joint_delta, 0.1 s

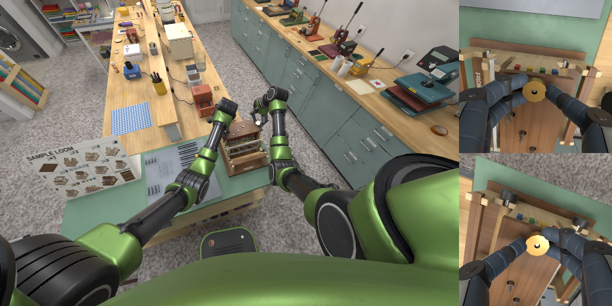R joints 10 31 81 26 -83 140, 689 -283 221, -2 0 -100, -83 -55 2, 17, tips 0 -17 144, 12 16 146, -12 17 146. L joints -31 37 71 -25 -79 -141, 658 -74 221, -2 0 -100, 99 17 -2, 17, tips 0 18 145, 12 -17 146, -12 -15 146. Torso joints 768. Base. Camera 104 -13 899, 51 -9 -85, -17 -99 0

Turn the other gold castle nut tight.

R487479533417554643498t500500499i500501500m500501500 L513476540586552349498t500500499i500499500m500499500 B500500500
